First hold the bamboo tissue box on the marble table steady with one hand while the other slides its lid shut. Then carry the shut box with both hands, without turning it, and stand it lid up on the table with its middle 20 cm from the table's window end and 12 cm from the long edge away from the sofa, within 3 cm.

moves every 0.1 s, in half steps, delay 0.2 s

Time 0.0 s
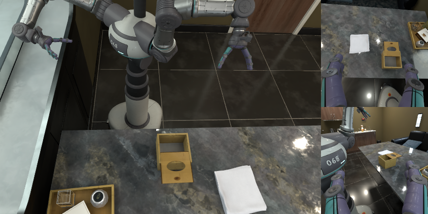C556 R417661422594508466466498406083t500450596i508549597m492549597e397636484 L570628379501573432400499497083t500550596i508451597m492451597e516608415

hold
R500504500 L500504500
R500514500e500514500 L500514500e500514500
R500528500e500530500 L500528500e500530500
R500540500e500540500 L500540500e500540500
R500548500e498544498 L500550500e498542500
R500548500e498544498 L500548500e498542500
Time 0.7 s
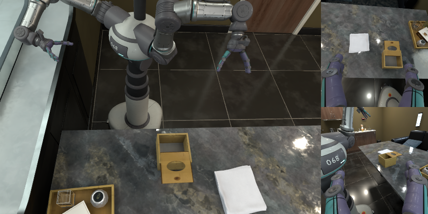C556 R417666422594508466466498406083t500450596i508549597m492549597e397639484 L570633379501573432400499497083t500550596i508451597m492451597e516611415

R500542500e500542500 L500542502e500542500
R500542500e500542500 L500542502e500542500
R500542500e500542500 L500542500e500542500
R500540500e500540502 L500538500e500542500
R500540502e500540502 L500540500e500542500
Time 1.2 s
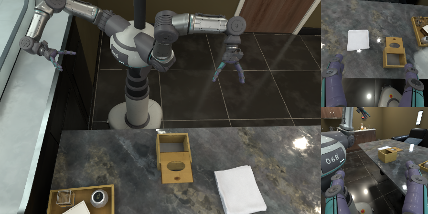C556 R417678422594508466466498406083t500450596i508549597m492549597e397651484 L570645379501573432400499497083t500550596i508451597m492451597e515623415

R500540502e500540502 L500540500e500542500
R500540500e500542500 L500540500e500542500
R500540500e500542500 L500540500e500542500
R500532500e502538502 L500534500e502542502
R500518500e502526502 L500520500e502532502
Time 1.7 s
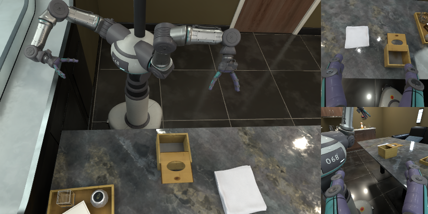C556 R417690422594508466466498406083t500450596i508549597m492549597e397662484 L570657379501573432400499497083t500550596i508451597m492451597e515634415

hold
hold
hold
hold
hold
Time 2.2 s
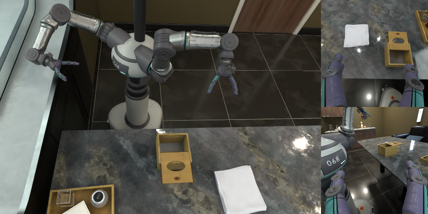C556 R417693422594508466466498406083t500450596i508549597m492549597e397668484 L570660379501573432400499497083t500550596i508451597m492451597e516641415

L482518492502500500500t500497500i500503500m500503500
L461540480506498501500t500494500i500506500m500506500
L438558468508498500500t500491500i500509500m500509500
L424570461508498500500t500490500i500510500m500510500e421530468
L417576458510498500500t500490500i500511500m500511500e420540468
L417578458512498499500t500492500i500511500m500511500e421546474
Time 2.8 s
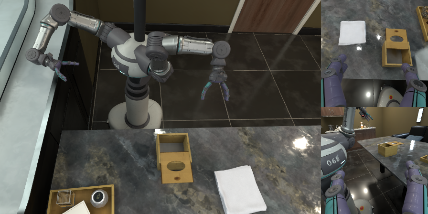C556 R417693422594508466466498406083t500450596i508549597m492549597e397668484 L562668374502576435400499496076t500544596i508457597m492457597e507643412

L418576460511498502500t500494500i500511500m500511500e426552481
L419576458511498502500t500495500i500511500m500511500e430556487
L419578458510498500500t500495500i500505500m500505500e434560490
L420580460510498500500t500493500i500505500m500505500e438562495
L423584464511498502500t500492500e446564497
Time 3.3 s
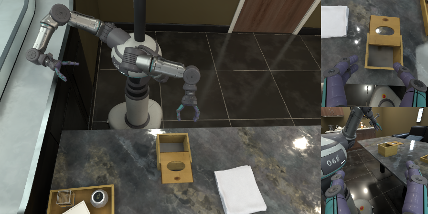C556 R417693422594508466466498406083t500450596i508549597m492549597e397668484 L540689363503582443400500494048t500532596i508473597m492473597e486656405

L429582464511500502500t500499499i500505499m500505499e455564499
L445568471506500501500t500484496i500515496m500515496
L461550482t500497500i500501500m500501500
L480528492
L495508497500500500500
